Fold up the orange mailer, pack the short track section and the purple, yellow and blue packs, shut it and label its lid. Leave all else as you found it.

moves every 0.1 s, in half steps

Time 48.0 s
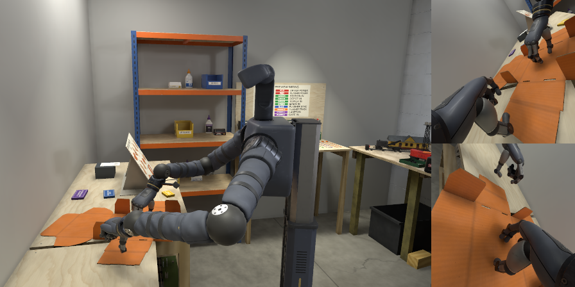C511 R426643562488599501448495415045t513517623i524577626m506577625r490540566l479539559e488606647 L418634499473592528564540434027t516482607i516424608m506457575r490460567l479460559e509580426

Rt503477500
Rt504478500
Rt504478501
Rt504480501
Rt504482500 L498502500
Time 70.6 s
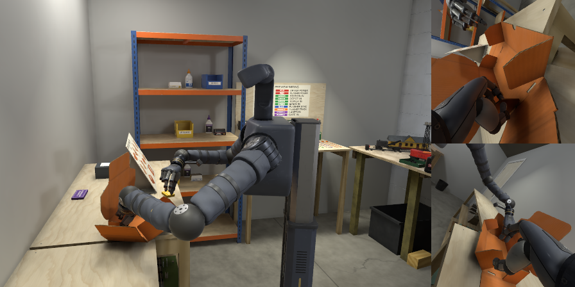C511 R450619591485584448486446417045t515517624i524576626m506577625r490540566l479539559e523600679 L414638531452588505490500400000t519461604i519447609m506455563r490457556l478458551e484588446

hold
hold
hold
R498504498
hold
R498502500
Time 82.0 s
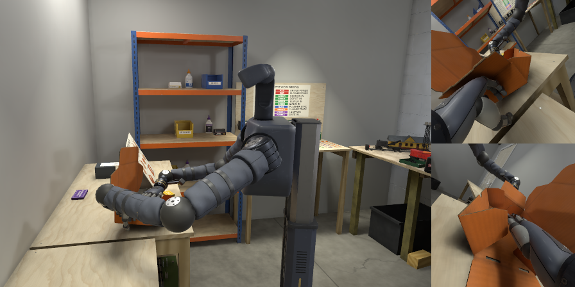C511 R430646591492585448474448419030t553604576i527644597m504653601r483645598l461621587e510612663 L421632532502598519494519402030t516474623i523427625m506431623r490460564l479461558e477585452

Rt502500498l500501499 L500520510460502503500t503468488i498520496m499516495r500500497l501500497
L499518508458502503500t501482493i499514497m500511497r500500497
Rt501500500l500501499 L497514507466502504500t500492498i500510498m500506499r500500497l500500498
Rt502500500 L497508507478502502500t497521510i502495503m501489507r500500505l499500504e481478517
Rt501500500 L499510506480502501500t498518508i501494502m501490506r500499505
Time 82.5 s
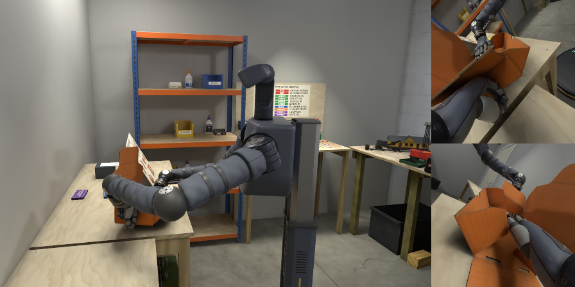C511 R430646591492585448474448419029t556604574i527644597m504653601r483645598l461623585e510612663 L421635531500600493493493401000t518451617i523441623m505448620r490460561l479461555e471579457

L497510507476502502500t497517507i501497502r500499505
Rt501499500 L500510510474502502500t499506502m501494503
Rl500500501 L498508512476500502500t500497501m500501502
Rt500499500 Lt500494500i500505500m500503501
Rt500500501l499499501 L498500511492502499500i500505500m500505500
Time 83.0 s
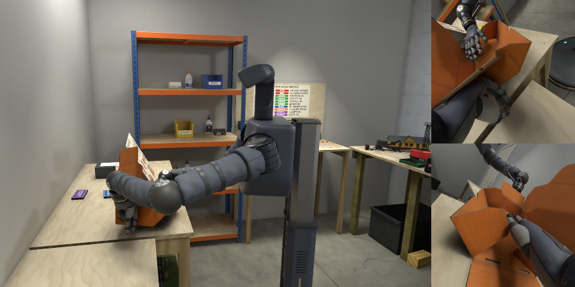C511 R430646591492585448474448419030t555604574i527644597m504653601r483645598l460624584e510612663 L421637531498597477494477403008t515464625i524439625m506444626r490459566l478461559e468577460

Rt502499501l499500500 Lt500495500i500505500m500506500
Rl499500500 Lt500496500i500505500
Rt499500500 Lt500496500i500505500
Lt500497500i500506500
Rl501498502 L497500505498500500500t500495498i499503499m500503498
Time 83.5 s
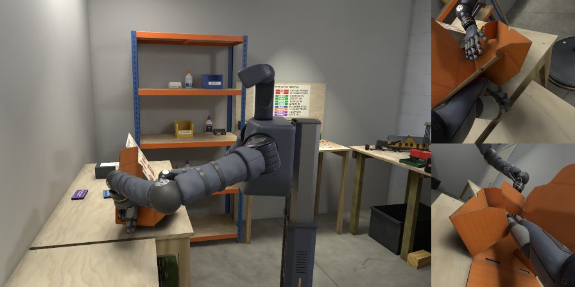C511 R430646591492585448474448418030t555604575i527644597m504653601r483645598l459624584e510612663 L421637531499597477493477403000t515459625i524447626m506449626r490459566l478461559e468576460

Rt499501500 L496498503504500499500t502481492i498508496m499510494r500500498l501500499
Rt501500500 L498496500508500499500t504468484i496514493m498516491r500500497l501500497
Rt500501500l500499501 L497494496510500498500t503474488i497511495m498512493
Rt501500500 L495494495512502500500t501484493i498507497m499508496r500500497
L495496495514502500500t500494498i500503499m498502499r500500497l501499498
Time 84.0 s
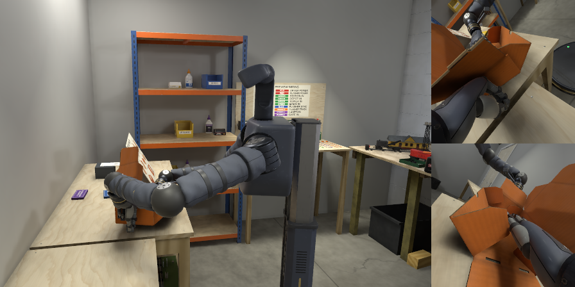C511 R430646591492585448474448418029t555604574i527644597m504653601r483645598l460623585e511612663 L421636531499599486493486401000t517454623i523447625m508451625r491460563l479461556e470578458

Rt499500500 L497496494516500497500t499500499i501500500m497499500l501499498
Rt501500500 L497496494516500497500r499500497l500500498
Rl501499501 L495496495518500499500r499499498l499500498
L497496494518500499500l499500499
L497498494520500499500r500499500
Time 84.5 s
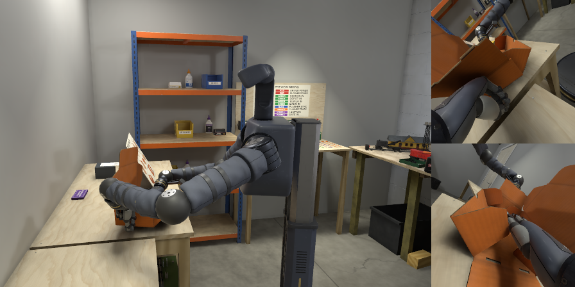C511 R430646591492585448475448418030t556604574i527644597m504653601r483645598l461622585e510612663 L421635529500600502492502400000t516456623i524447626m505450625r490459559l478460553e474581453

Rl500499501 L497498494520500499500i499501499l501500501
L497498494520500497500i499502499r500500501
L497498496520500497500
Rl500499501 L496500499512500498500
hold
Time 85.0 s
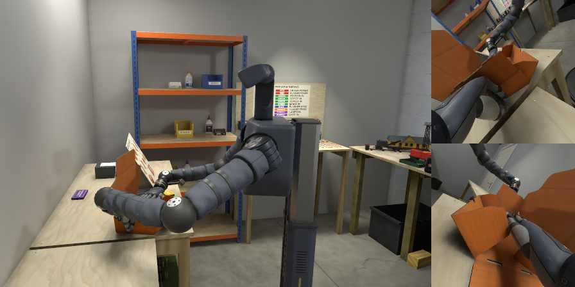C511 R431647590493586449475449418029t555604574i527644597m504653601r483645598l461622586e510612662 L421634528502598520493520402000t516456623i524447625m505450625r490459560l479460554e478586451

hold
Rl499499501
L498502500m501501500
Lt500498500
L498510502
L499520504
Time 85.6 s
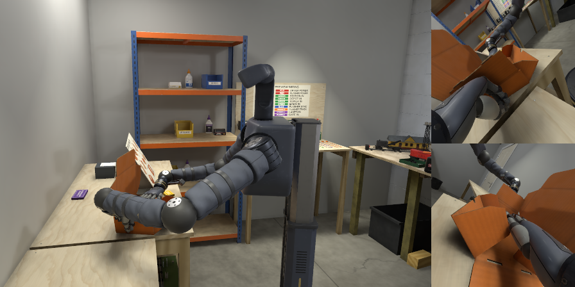C511 R431647590493586449475449418029t555604574i527644597m504653601r483645598l460621586e510612662 L421635529502598520493520402000t516456624i524447625m506450625r490459560l479460554e478586451

Rt502499500 L498526502e499504504
L496526503e500502502
Rl500500501 L496522503
L498520502
Rl500501500 L498514502
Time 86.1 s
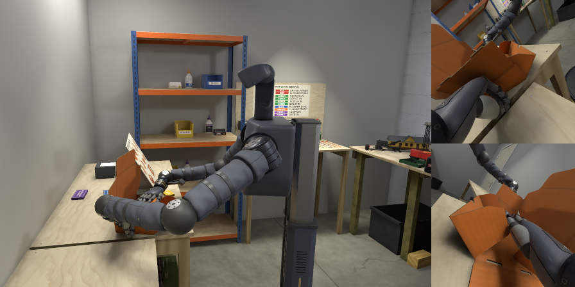C511 R431647590493586449475449418029t555604574i527644597m504653601r483645598l460622586e510612662 L421641529502598520493520402000t516456624i524447625m506450625r490459560l479460554e478587452

Rt502499501l500501499
Rl500501499
R503520504 L496502501
hold
Rt502499500
hold
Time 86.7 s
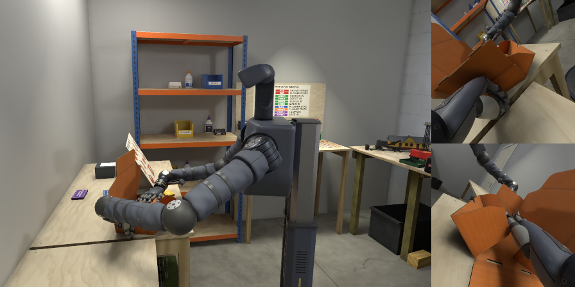C511 R431647590493586449475449418030t556604575i527644597m504653601r483645598l460624584e510612663 L421641529502598520493520402000t516456624i524447625m506450625r490459560l479460554e478588452

Rt501499500l499500500
hold
Rt501499500 Lt500498499
Rl500499501
Rt503499500 L498504502
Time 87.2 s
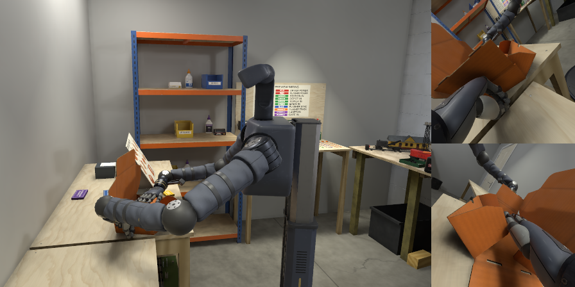C511 R431647590493586449474449418030t555604574i527644597m504653601r483645598l460624584e510612663 L421641529502598520493520402000t516456623i524447625m506450625r490459560l479460554e478588452

Rt504498500l500499500 L498506502
Rt505498501 L496506503
Rl500498500
hold
Rt498501500l500501499
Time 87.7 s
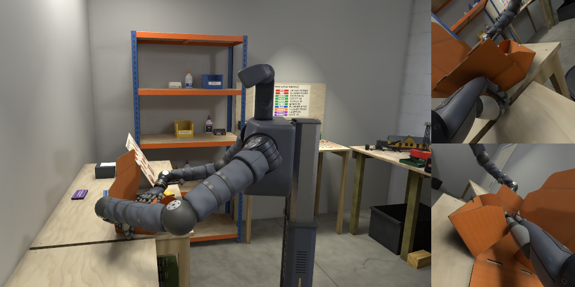C511 R431647590493586449475449418031t559602575i527644597m504653601r483645598l460622584e510612663 L421642529502598520493520402000t516456623i524447625m506450625r490459560l479460554e478588453

Rl500500501
Rl500499502
hold
Rl500498503 L498502500
Rl499500500
Rl499500501
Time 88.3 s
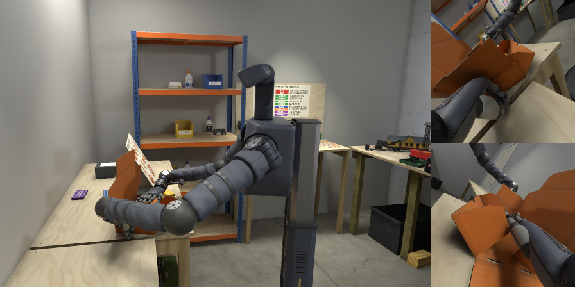C511 R431647591493586449475449418030t556604574i527644597m504653601r483645598l460623584e510612663 L421642529502598520493520402000t516456623i524447625m506450625r490459560l479460554e478588453

Rl499499501
Rt499500500l500499502
Rl500498502
Rt499500500l500498502
Rl500499502
Rt499500500l500499502
Rl500500501
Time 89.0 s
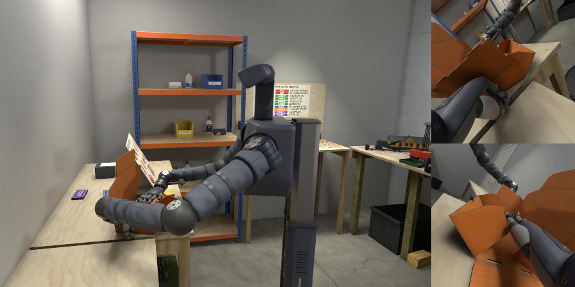C511 R431647590493586449475449418029t554604574i527644597m504653601r483645598l460623586e510612663 L421642529502598520493520402000t516456623i524447625m506450625r490459560l479460554e478588453

hold
Rl500501499
Rt501500500l500499500 L498494502
Rl500499500 L498480502
Rl500500499 L496470501
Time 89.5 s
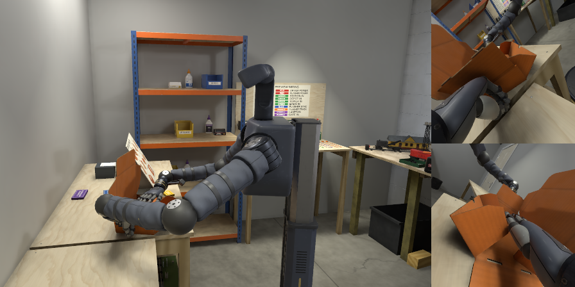C511 R431647591493586449475449418029t553605574i527644597m504653601r483645598l460622586e510612663 L421639529502598520493520402000t516456623i524447625m506450625r490459560l479460554e478587452

Rt501500500l500500499 L496468501
Rt502500500 L498478500496500501500
Rt502499500l500500501 L496490501486500500500
Rt502499500l500501499 L496498501480500501500
Rt498501500l500500501 L498502500480500501500
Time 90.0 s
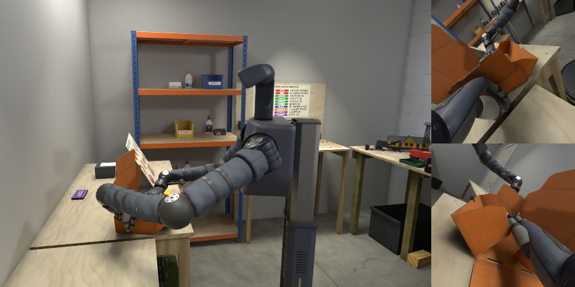C511 R431647591493586449475449418030t557603574i527644597m504653601r483645598l460624584e510612663 L421635528501600510493510401000t516456623i524447625m506450625r490459560l479460554e477583452

Rt495502500l500498502 L498506500476500500500
Rt498501500 L499508504468500501500
Rt501500500 L498508511464500502500e472470525
Rt502499500l499498502 L498508511464500502500e469470531
Rl499499501 L497506509472500503500
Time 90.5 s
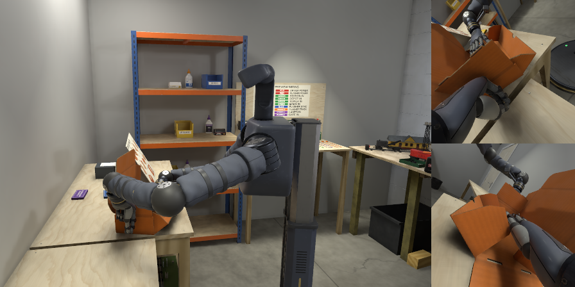C511 R431647591493586449475449418029t554605574i527644597m504653601r483645598l460622586e510612663 L421636528499598480493480402000t516456623i524447625m506450625r490459560l479460554e470577457

Rt502499500 L499502504
L498500502502500500500
Rt503499500l500500501 L498498502510502498500
L496498503514502500500
Rt503499501 L496498501514500500500
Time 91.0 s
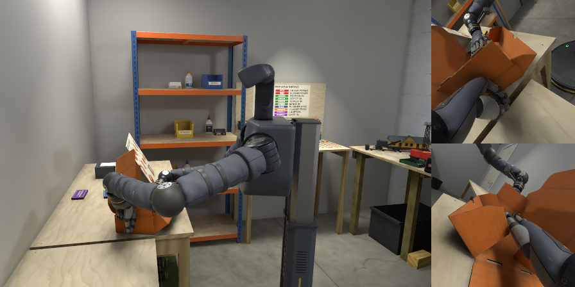C511 R431647590493586449475449418029t555604574i527644597m504653601r483645598l460623586e510612662 L421636528499599486493486401000t516456623i524447625m506450625r490459560l479460554e471577457

Rl500500501 L498500500516500497500
Rl500498502 L498500500518500497500
Rt503499500l500499501 L496498499518500499500
Rt501499500 L496498499518500499500
Rt501500500l500502497 L498498498518500497500
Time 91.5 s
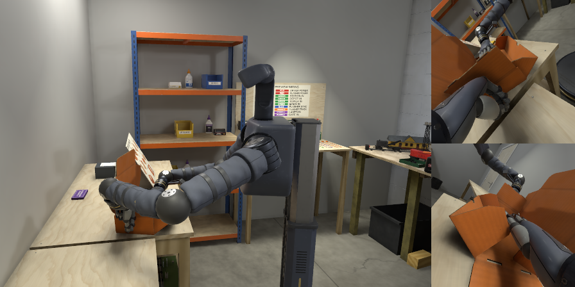C511 R431647591493586449475449418031t559602575i527644597m504653601r483645598l460620588e510612663 L421635529500600503492503400000t516456623i524447625m506450625r490459560l479460554e474581453

L498500498520500497500
Rt495502500l500502497 L496500499520500499500
Rl499502496 L497500496520500499500
Rl499502496 L498500498516500497500
Rt501500500l499502496 L496500501508500499500
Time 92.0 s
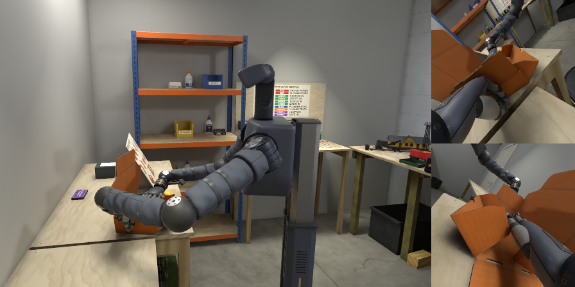C511 R431647591492586449475449418029t553605575i527644597m504653601r483645598l461621587e510612663 L421634529502598519493519402000t516456623i524447625m506450625r490459560l479460554e478585451

Rl499502495
hold
Rl499501496
Rl499502496
Rl499500500
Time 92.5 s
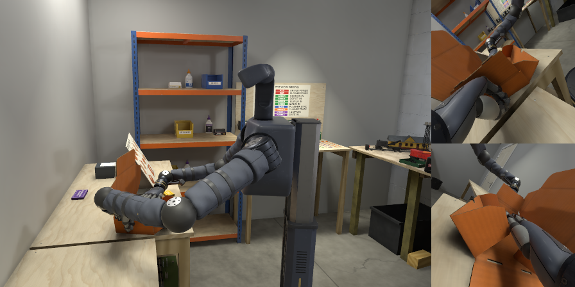C511 R431647590493586449475449418029t555604574i527644597m504653601r483645598l460624581e510612662 L421634529502598520492520402000t516456623i524447625m506450625r490459560l479460554e478585451

Rt502499500
Rl500499503
Rl500499502
Rt502499500l500499502
Rl500498502
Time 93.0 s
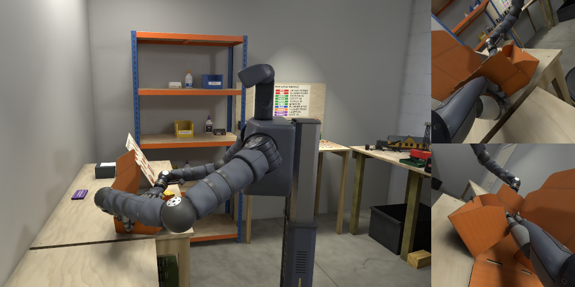C511 R431647590493586449474449418029t555604574i527644597m504653601r483645598l460624583e510612662 L421634529502598520492520402000t516456623i524447625m506450625r490459560l479460554e478585451

Rl500499502 L498502502
Rl500499502 L499514504
Rt501499500 L499524504
L498526502
Rl501498502 L496524503e498502502
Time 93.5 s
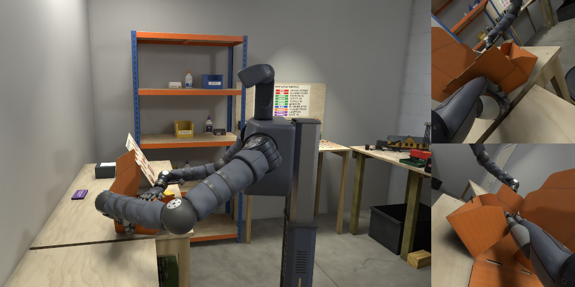C511 R431647590493586449474449418029t553604574i527644597m504653601r483645598l460623584e510612662 L421639529502598520492520402000t516456623i524447625m506450625r490459560l479460554e478587452

Rt505498501 L496522503
Rt506498501 L498516502
Rl500498502 L498510502
Rt501499501
hold
Rt499500500
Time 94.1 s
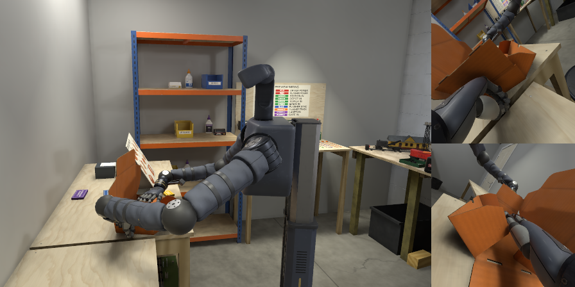C511 R431647590493586449475449418030t557603575i527644597m504653601r483645598l461621587e510612663 L421641529502598520492520402000t516456623i524447625m506450625r490459560l479460554e478588452

hold
Rl499500501
Rt500501500
Rt502500500
Rt501500500l499501499
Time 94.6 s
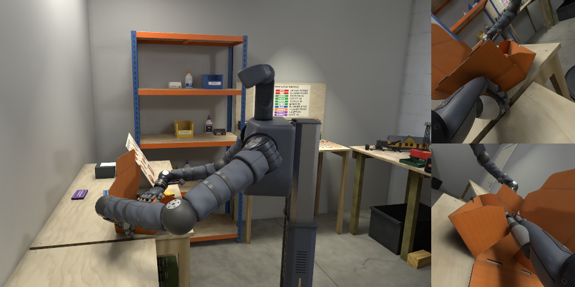C511 R431647591493586449475449418030t556604574i527644597m504653601r483645598l460622587e510612663 L421641529502598520492520402000t516456623i524447625m506450625r490459560l479460554e478588452

L496504501
Rt499500500l500501499 L496508501
Rt499500500
Rt501500500
Rt502499500l500499501
